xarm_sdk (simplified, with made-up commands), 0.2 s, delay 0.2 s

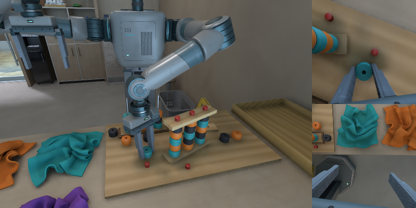R 434 -358 312, 0 0 -100, 0 -100 0, 128. L 637 7 30, 11 9 -99, 61 -79 -1, 39. Base. Camera 1102 -14 495, -87 10 -48, 11 99 2
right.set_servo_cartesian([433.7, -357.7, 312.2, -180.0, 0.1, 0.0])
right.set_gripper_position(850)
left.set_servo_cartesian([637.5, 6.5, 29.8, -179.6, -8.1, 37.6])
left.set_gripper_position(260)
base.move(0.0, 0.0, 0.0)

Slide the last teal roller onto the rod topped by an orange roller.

right.set_servo_cartesian([433.7, -357.6, 312.2, -180.0, 0.1, 0.0])
left.set_servo_cartesian([627.6, 10.4, 73.3, -179.7, -7.9, 34.5])
left.set_gripper_position(194)
base.move(0.1, -0.1, 0.0)
